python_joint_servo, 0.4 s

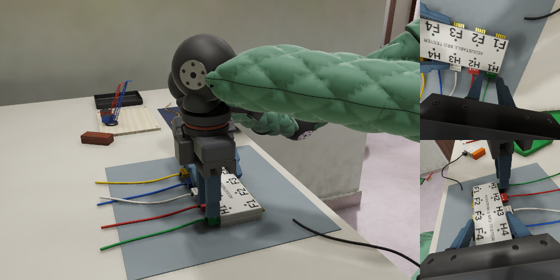R joints 46 28 -24 87 -97 86 -48, 908 -184 28, 14 75 -64, 98 -19 0, 69. L joints 84 6 -78 56 -102 96 -142, 974 -93 40, 0 0 -100, 18 98 0, 30. Torso joints 515. Camera 1218 360 362, -44 -81 -39, -87 49 -2
right.servo_j([0.806, 0.497, -0.424, 1.514, -1.696, 1.510, -0.832])
right.gripper.move(0.069)
left.servo_j([1.465, 0.103, -1.357, 0.981, -1.774, 1.670, -2.472])
left.gripper.move(0.030)
torso.move(0.515)

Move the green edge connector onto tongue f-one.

right.servo_j([0.805, 0.496, -0.425, 1.515, -1.696, 1.510, -0.832])
right.gripper.move(0.060)
left.servo_j([1.437, 0.103, -1.351, 0.979, -1.799, 1.656, -2.477])
